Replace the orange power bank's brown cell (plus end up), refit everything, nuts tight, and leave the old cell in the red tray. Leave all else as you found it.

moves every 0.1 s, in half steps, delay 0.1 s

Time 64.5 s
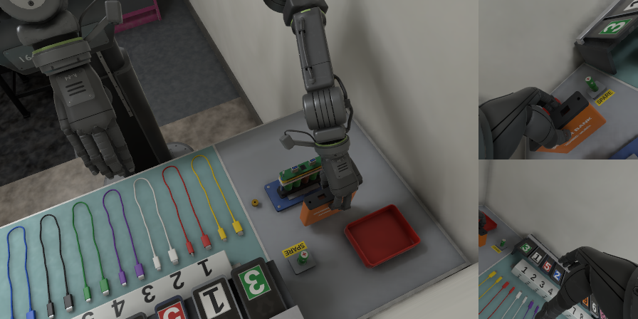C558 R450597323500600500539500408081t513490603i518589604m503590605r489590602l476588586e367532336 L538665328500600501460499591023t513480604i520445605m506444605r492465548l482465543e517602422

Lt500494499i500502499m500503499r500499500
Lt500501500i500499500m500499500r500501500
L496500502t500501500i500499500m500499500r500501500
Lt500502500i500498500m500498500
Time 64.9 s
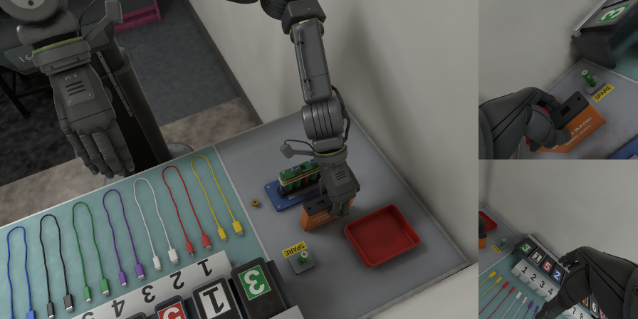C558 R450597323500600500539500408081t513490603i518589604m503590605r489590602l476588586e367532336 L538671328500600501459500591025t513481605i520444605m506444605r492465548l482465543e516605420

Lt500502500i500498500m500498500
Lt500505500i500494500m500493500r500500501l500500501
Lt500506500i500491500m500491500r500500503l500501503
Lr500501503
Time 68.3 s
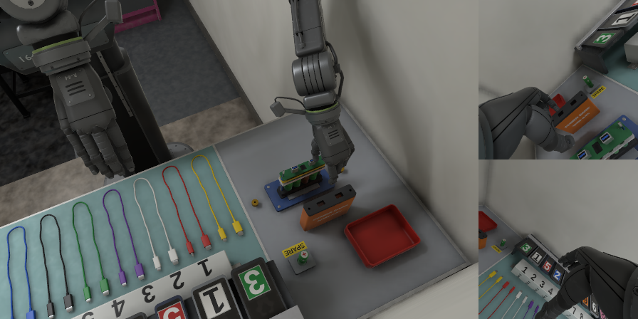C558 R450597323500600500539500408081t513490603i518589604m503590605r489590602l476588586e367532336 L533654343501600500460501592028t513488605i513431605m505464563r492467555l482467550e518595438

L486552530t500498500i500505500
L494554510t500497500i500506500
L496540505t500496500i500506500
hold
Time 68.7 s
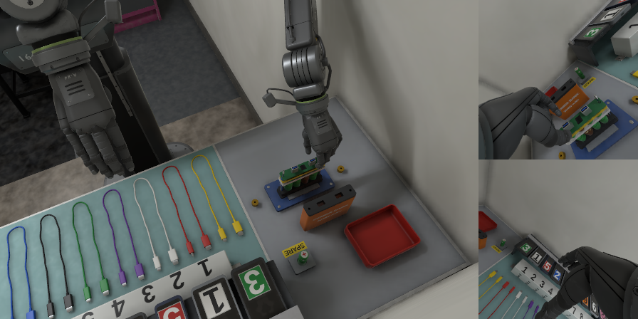C558 R450597323500600500539500408081t513490603i518589604m503590605r489590602l476588586e367532336 L531660351501600500460500592016t513481605i513441606m505464563r492467555l482467550e517594444

Lt500495500i500506500
L496500502t499495500i500506500
Lt499495500i500506500
Lt500495500i501506500
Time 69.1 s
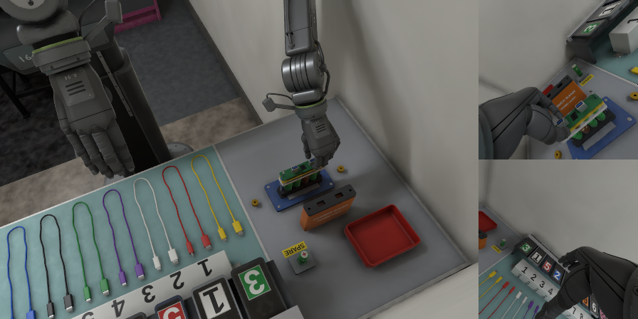C558 R450597323500600500539500408081t513490603i518589604m503590605r489590602l476588586e367532336 L530663351501600500460500592007t513475605i513448606m505464563r492467555l482467550e517595443

Lt500494500i501506500
L498498501t500494499i501507499
Lt500497499i500503499
Lt501494498i501507497m500500499
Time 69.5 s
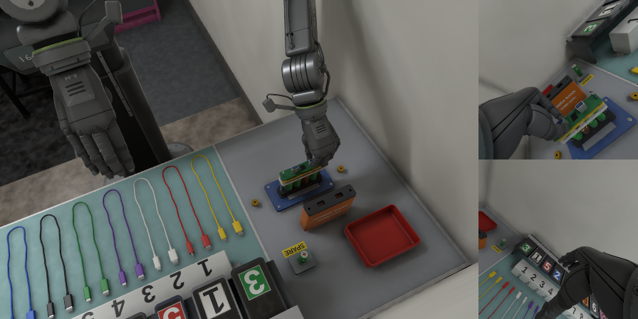C558 R450597323500600500539500408081t513490603i518589604m503590605r489590602l476588586e367532336 L530663351500600500460500592000t513471605i514453606m505464563r492467555l482467550e517595443

Lt501491497i502510496m500500497r500500498l500500498
Lt501492497
Lm500500497r500500497l501500498
Lm500500497l501500498
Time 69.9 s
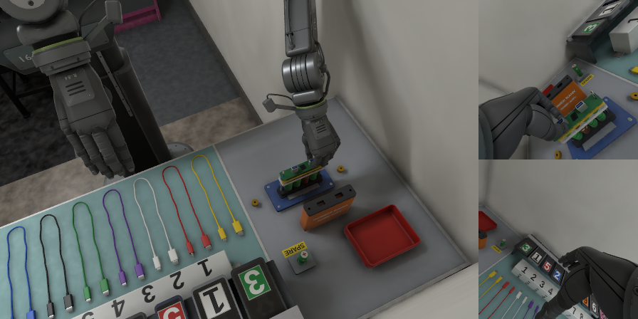C558 R450597323500600500539500408081t513490603i518589604m503590605r489590602l476588586e367532336 L531663351501600500460500592000t513470605i514454606m505464560r492467554l482467549e517595443

Lr500500498
hold
Lm500500497r500500498l500500498
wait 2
Lm500499498r499499498l500499499
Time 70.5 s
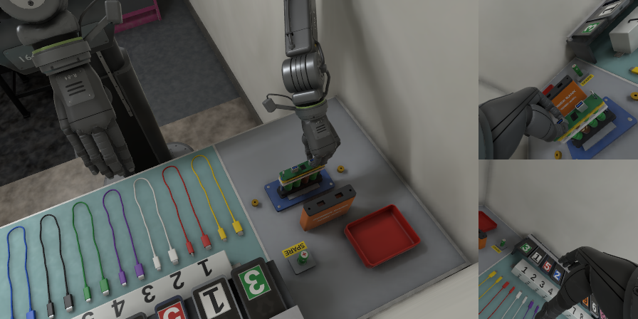C558 R450597323500600500539500408081t513490603i518589604m503590605r489590602l476588586e367532336 L530663351501600500460500592000t513470604i514454606m505464556r492467551l483467546e517595443

hold
hold
L496488502
L496476502
L498464501
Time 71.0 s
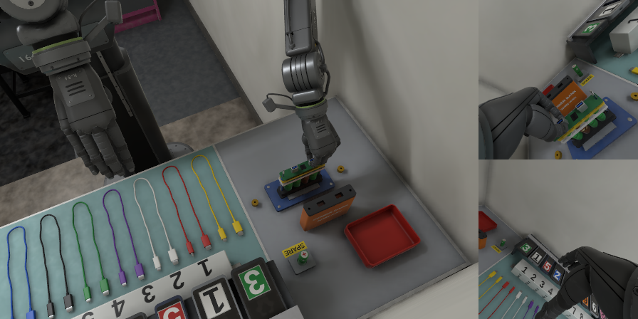C558 R450597323500600500539500408081t513490603i518589604m503590605r489590602l476588586e367532336 L530663351500600500460500592000t513470604i514454606m505463554r492466549l482466545e517595443

L498458501
L496456502
L498458501
L499470503
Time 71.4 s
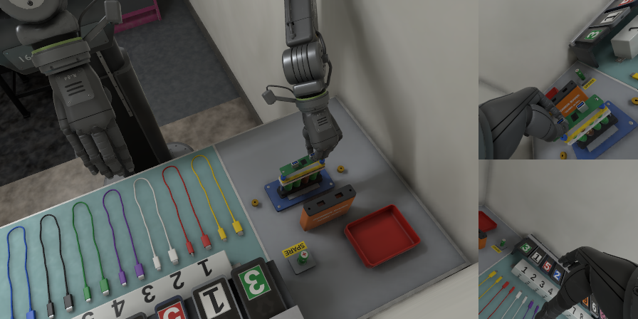C558 R450597323500600500539500408081t513490603i518589604m503590605r489590602l476588586e367532336 L530656351501600500460500592000t513470604i514454606m505463554r492466549l482466545e517593445

hold
hold
hold
hold
hold
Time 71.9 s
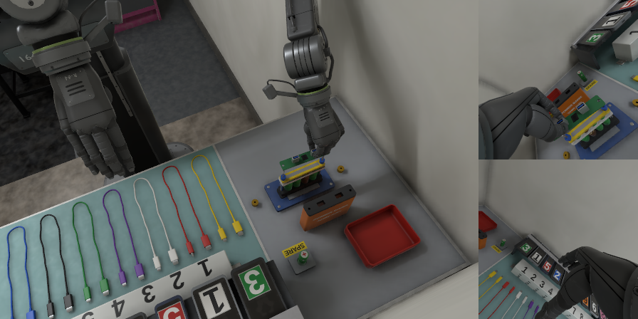C558 R450597323500600500539500408081t513490603i518589604m503590605r489590602l476588586e367532336 L531654351501600500460500592000t513470604i514454606m505463554r492466549l482466545e517592445

L505494515
L519490533500498500500
L537496560500496500500
L550508580500494500500
L553538587500494500500
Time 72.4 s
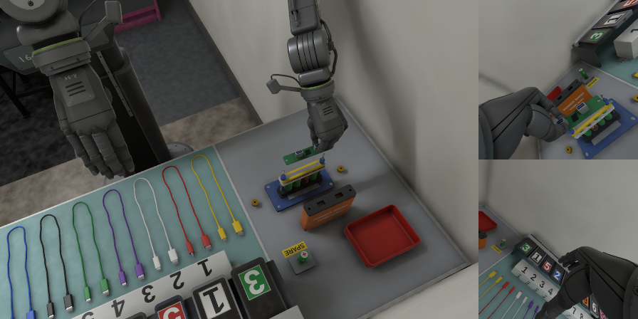C558 R450597323500600500539500408081t513490603i518589604m503590605r489590602l476588586e367532336 L533653355500600500459500591000t513470604i514454606m505463554r492466549l482466545e516590449

L552568584500494500500
L549592578
L545604571500496500500
L539606563499496498500
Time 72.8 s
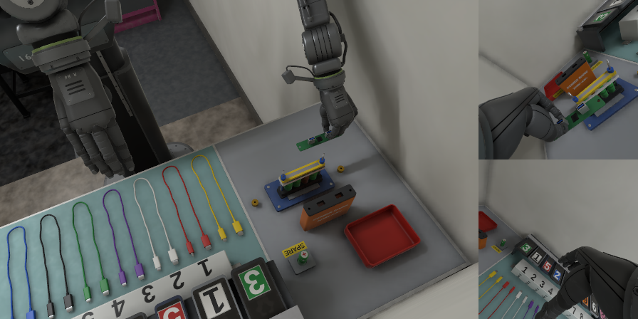C558 R450597323500600500539500408081t513490603i518589604m503590605r489590602l476588586e367532336 L542662369500600500457500590000t513470604i514454606m505463554r492466549l482466545e514587455

L532602553499496498500
L519588537
L508570521502498499500
L502550508
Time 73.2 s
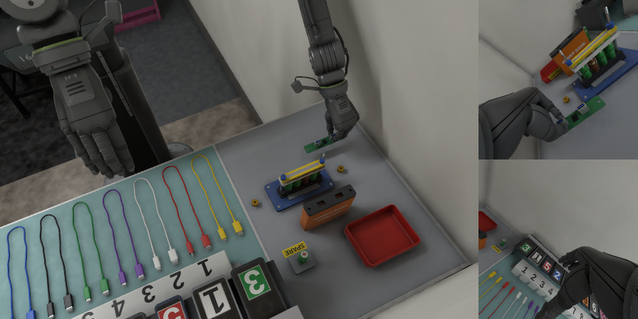C558 R450597323500600500539500408081t513490603i518589604m503590605r489590602l476588586e367532336 L549680378500600500455500589000t513470604i514454606m505463554r492466549l482466545e514591453

L498534501t501494499i500507498r500499500l500499499
Lt500498499i500502499l500500499
Lt500501500i500499500r500501500l500501500
Lt500501500i501499500r500501500l500501501
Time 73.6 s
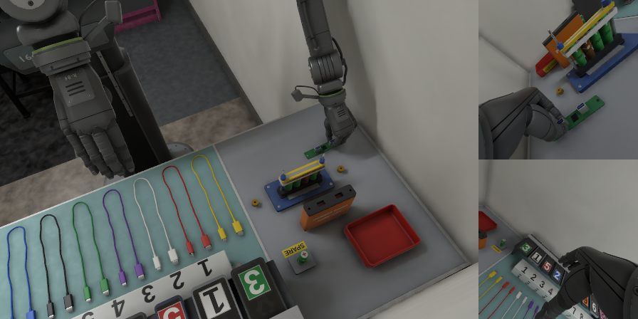C558 R450597323500600500539500408081t513490603i518589604m503590605r489590602l476588586e367532336 L549687378500600501454499589000t513471605i514454606m505463554r492465549l482465544e515594450

Lt500502500i500498500
Lt500502500i500498500
Lt500506500i499493500m500500501r500500501
Li499492500m500502503r500500503l500500501
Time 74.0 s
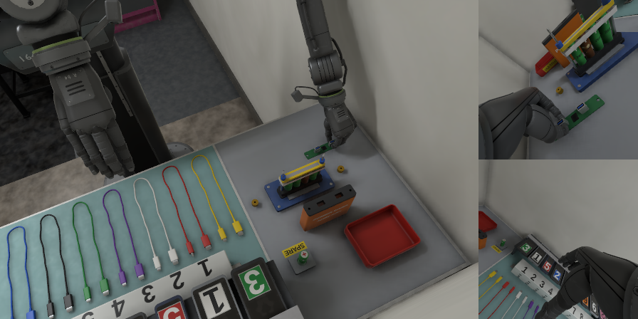C558 R450597323500600500539500408081t513490603i518589604m503590605r489590602l476588586e367532336 L549687378500600501454499589003t512473604i514452606m505463554r492466549l482466545e515594450

Lt500503500m500502504
L496496502m500502504r500501503l501502503
L496490502i499499500m500499505r500500502
L496476502r500500502
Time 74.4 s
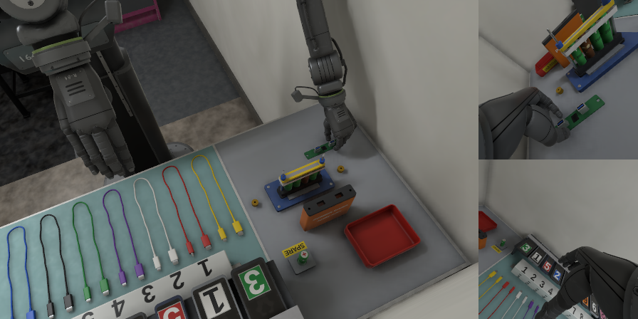C558 R450597323500600500539500408081t513490603i518589604m503590605r489590602l476588586e367532336 L549687378500600501454499589010t512477604i513444606m505465558r492467552l482467546e515594450

L496464500m500499503l500500501
L496460500r500500502
L496466500m500500501
L496478502l500499501
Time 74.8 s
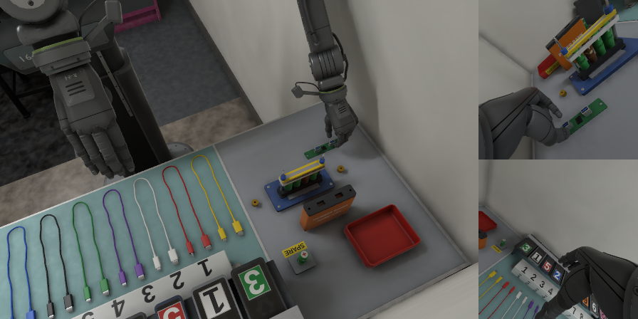C558 R450597323500600500539500408081t513490603i518589604m503590605r489590602l476588586e367532336 L549683378500600501454500589011t512477604i513444606m505464561r492467554l482468548e515592452

Lr500499501
hold
Ll500500501
hold
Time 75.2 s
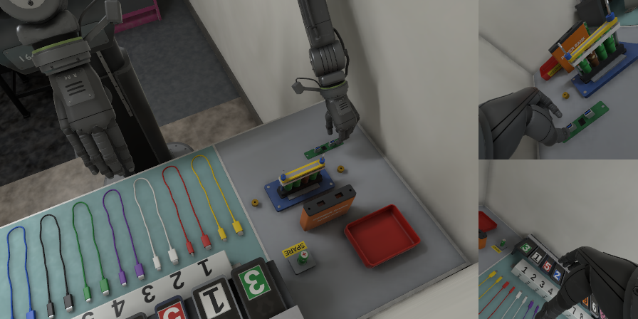C558 R450597323500600500539500408081t513490603i518589604m503590605r489590602l476588586e367532336 L549680379500600501454499589011t512477604i513444606m505464562r492466556l482467549e514591453

hold
Lt500504501i500496501m500500504
Lt500514502i500485501m499497518
Lt500525501i502475500m498479536
Lt500529498i505474498m499458539
Li505481497m500450525
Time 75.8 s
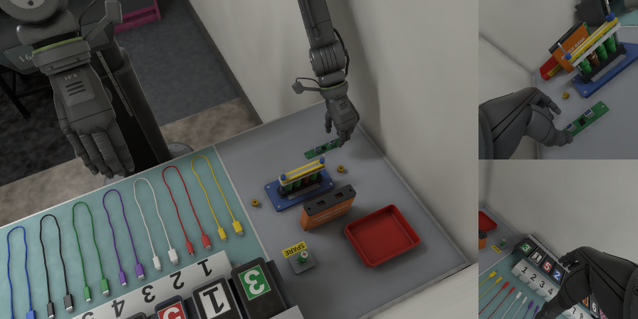C558 R450597323500600500539500408081t513490603i518589604m503590605r489590602l476588586e367532336 L549680379500600501454499589031t512489607i513430607m504461580r492466556l482468550e514591453

Lt500512497i506490498m502466508
Lm502482500
hold
L495496498t500498501i500505501m500504500
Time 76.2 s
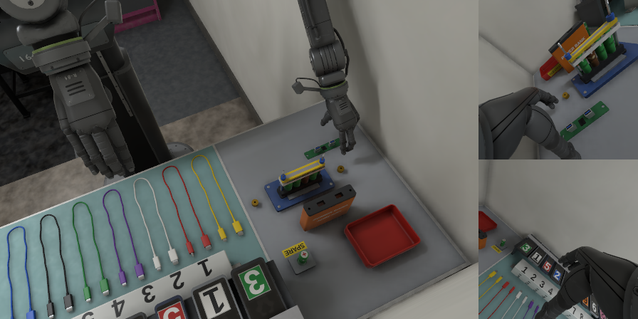C558 R450597323500600500539500408081t513490603i518589604m503590605r489590602l476588586e367532336 L549680379500600501454499589081t512510603i520411604m505414605r492466556l482468550e514591453

L492480488t500492501i500511501m500511500
L485460474500502500500t500489501i500513501m500512500
L475434455500504500500t500488501i500512500m500512500
L466414439i500511500m500512500
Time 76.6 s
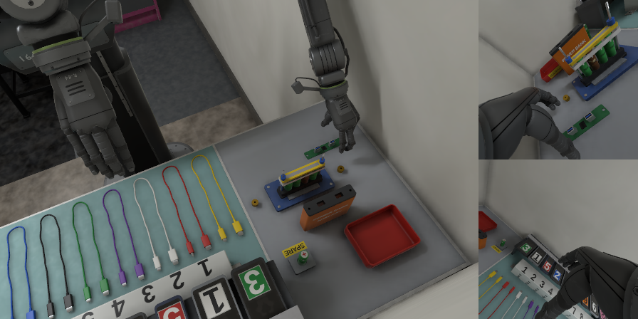C558 R450597323500600500539500408081t513490603i518589604m503590605r489590602l476588586e367532336 L548678377500600501455499589072t512505604i520421606m505421605r492466556l482468550e514590453

L461398428499506498500i500511500m500512500
L457392425499506498500t500497498i500511500m500512500
L458390422500506500500t500493499i500511500m500511500
L459400424500506500500t500491500i500506500m500505500
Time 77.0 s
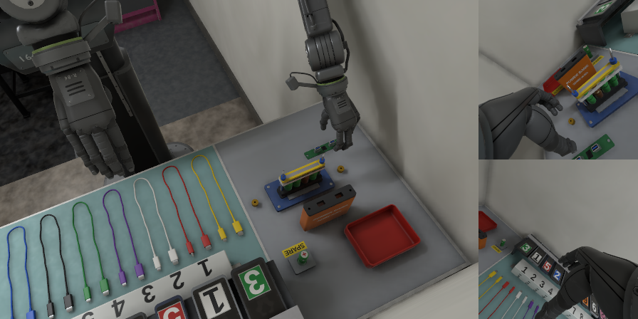C558 R450597323500600500539500408081t513490603i518589604m503590605r489590602l476588586e367532336 L543663366501600501457500590048t512496605i520434606m505435605r492466556l482468550e515589453

L466452439t500489500i500505500m500504500
L474510457498504501500t500489500
L484558477t500498499i500503499m500503499
L493578490t501494499i499507499m500507499r500500498l501499498
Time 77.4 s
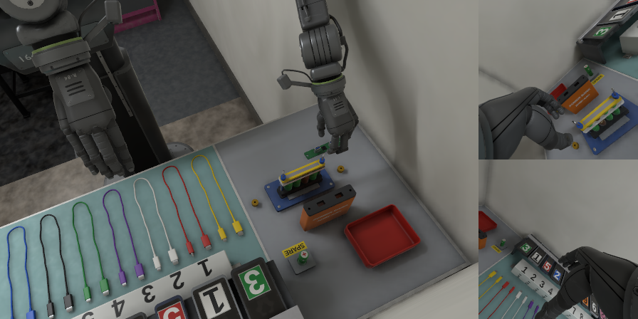C558 R450597323500600500539500408081t513490603i518589604m503590605r489590602l476588586e367532336 L537653355501600501460500591030t512484605i520442606m505442605r492466556l482468550e516591448

L497570499t500497500i500505500m500505500r500501500l501500500
L496554502t500496500m500504500r500501500
L496532502t500497500i501504500m500504500r500500501l500500501
Lt500496500i500505500m500505500
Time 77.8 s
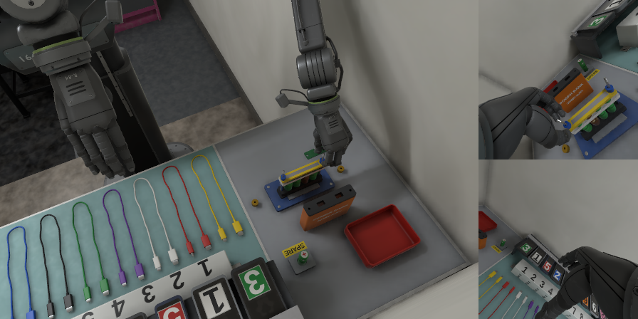C558 R450597323500600500539500408081t513490603i518589604m503590605r489590602l476588586e367532336 L537665354500600500460500592020t513480604i520447605m505447605r492467555l483467549e517595445

Lt500496500i500505500
Lt500496500i500505500m500504500
Lt500496500i500505500m500505500
Lt500496500i500505500m500505500
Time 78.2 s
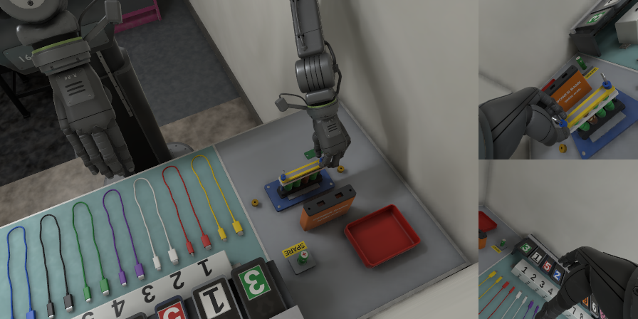C558 R450597323500600500539500408081t513490603i518589604m503590605r489590602l476588586e367532336 L537667354500600500460500592011t513476604i520453605m505452605r492466556l482467550e517595444

Lt500496500i500500499m500501500
Lt500499500i499503499m500501499
Lt500495498i499504498m500503498r500500499
Lt500491497i498507498m499506497r500500497l500500498
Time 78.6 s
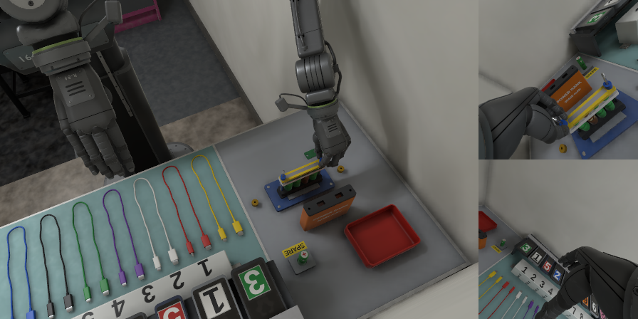C558 R450597323500600500539500408081t513490603i518589604m503590605r489590602l476588586e367532336 L537667353500600500460500592006t513473605i520454605m505454606r492466556l482467550e517595444

Lt501490497
Ll501500498
Lt500493498i499505498m500504498r500500498l501500498
Lt500495499m500503499r500500498
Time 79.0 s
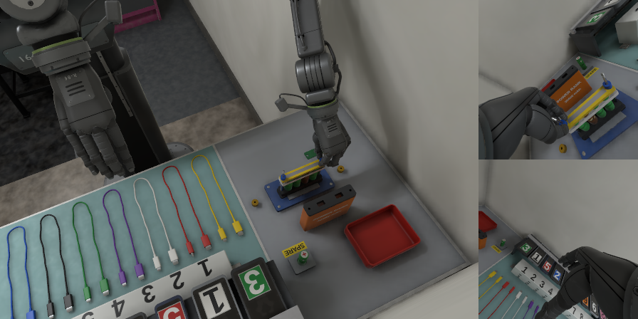C558 R450597323500600500539500408081t513490603i518589604m503590605r489590602l476588586e367532336 L537667353500600500460500592004t513472604i520456606m505456605r492466553l482467548e517595444

Lr500500498l500500498
Li499504499r500500498l500500498
Lt500494498r500500498
hold
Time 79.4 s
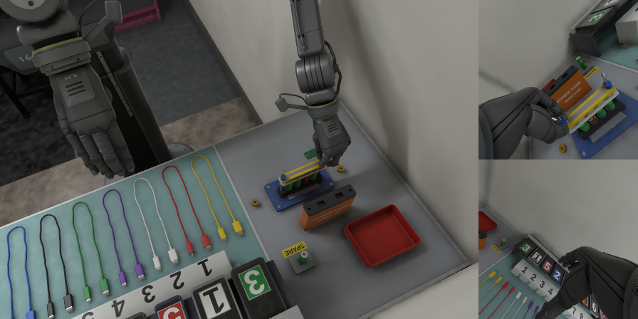C558 R450597323500600500539500408081t513490603i518589604m503590605r489590602l476588586e367532336 L537667353500600500460500592004t513472604i520456605m505455605r492466551l482467546e517595444

hold
L496488502
L496476502
L498462501
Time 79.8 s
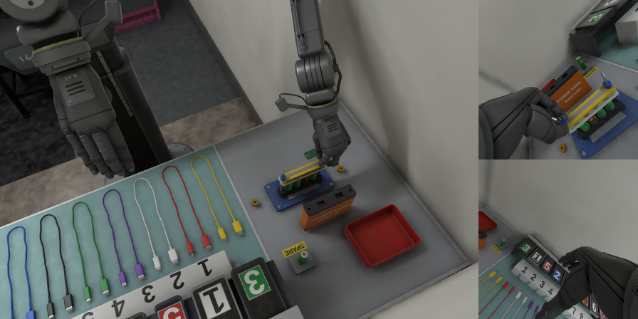C558 R450597323500600500539500408081t513490603i518589604m503590605r489590602l476588586e367532336 L537666354500600500460500592004t513472604i520456606m505455605r492467550l482467545e517595444

L496452502
L496450502
L496454502
L496468502
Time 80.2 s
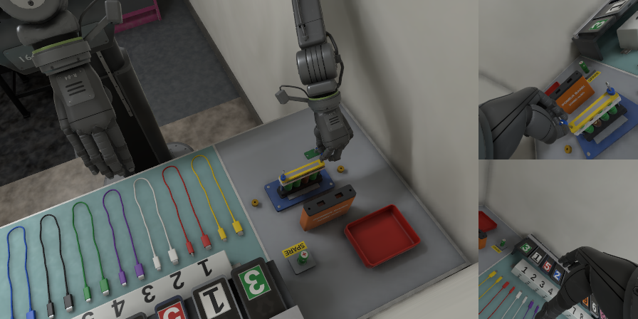C558 R450597323500600500539500408081t513490603i518589604m503590605r489590602l476588586e367532336 L537660354500600500460500592004t513472604i520456606m505455605r492467550l482467545e516593446

hold
hold
hold
hold
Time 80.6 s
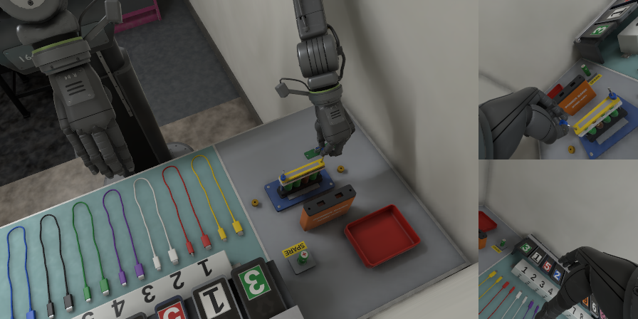C558 R450597323500600500539500408081t513490603i518589604m503590605r489590602l476588586e367532336 L537656354500600500460500592004t513472604i520456606m505455605r492467550l482467545e516592447

L488490511
L473484523
L453486544
L434500560
L427532569t499493498i499505498m500504498r500499499l500499499
